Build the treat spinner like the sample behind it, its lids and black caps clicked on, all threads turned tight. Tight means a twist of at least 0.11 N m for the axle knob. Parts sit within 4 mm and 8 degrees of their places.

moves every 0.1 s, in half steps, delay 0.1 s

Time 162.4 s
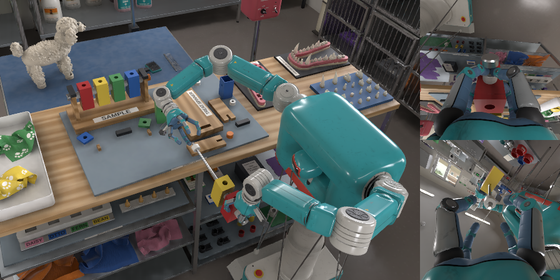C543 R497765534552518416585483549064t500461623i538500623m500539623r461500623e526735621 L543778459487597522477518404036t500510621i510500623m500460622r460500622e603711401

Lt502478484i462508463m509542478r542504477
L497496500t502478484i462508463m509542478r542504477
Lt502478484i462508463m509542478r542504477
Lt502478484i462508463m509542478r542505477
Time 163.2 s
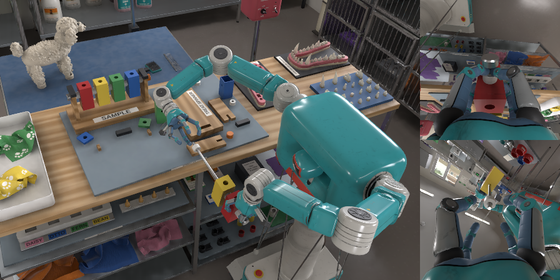C543 R497765533552518417585483549064t500461623i538500623m500539623r461500623e525735621 L543778459487597522477518404036t500510621i510500623m500460622r460500622e603711401

Lt502478484i462508463m509542478r542505477
L501496501t502478484i462508463m509541478r542505477
Lt502478484i462508463m509542478r542505477
R498498507501500504500 L501494501503500503500t502478484i462508463m509542478r542505477
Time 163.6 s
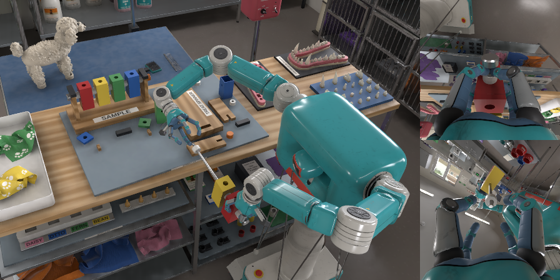C543 R497765533552518417585483549064t500461623i538500623m500539623r461500623e525735621 L543779459487597521477517404036t500510621i510500623m500460622r460500622e603711401

R489500518504498513500 L503494503506500503500t502478484i462508463m509542478r542505477
R474502537510494529500 L504494502507500505500t502478484i462508463m509541478r542505477
R456506559516490545500 L503494500t502478484i462508463m509541478r542505477
R440508579523484558500 Lt502478484i462508463m509541478r542505477
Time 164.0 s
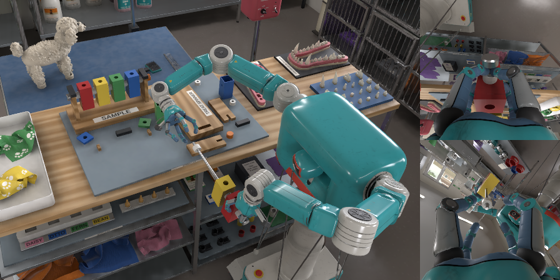C543 R491767541550534421585497552064t500461623i538500623m500539623r461500623e525733620 L543779459486596523477519405036t500510621i510500623m500460622r460500622e603711400

R426512594528478569500 L501494501501500501500t502478484i462508463m509541478r542505477
R422514601533470572500 Lt502478484i462508463m509541478r542505477
R420516602536464570500e485478468 Lt502478484i462508463m509541478r542505477
R420516600538458566500 Lt502478484i462508463m509541478r542505477
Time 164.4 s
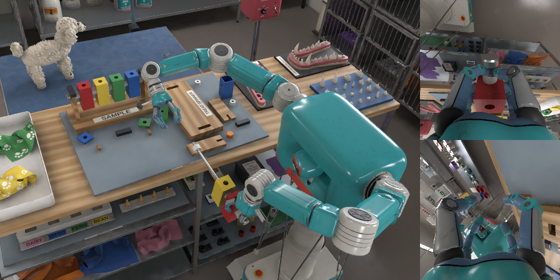C543 R473771563536574443566523571064t500461623i538500623m500539623r461500623e523730616 L543779459486597522477519404036t500510621i510500623m500460622r460500622e603711400

R422516601541454563500 Lt502478484i462508463m509541478r542505477
R423518600543452556500 Lt502478484i462508463m509541478r542505477
R423520597546450550500 Lt502478484i462508463m509541478r542505477
R432522583542454540500 Lt502478484i462508463m509541478r542505477
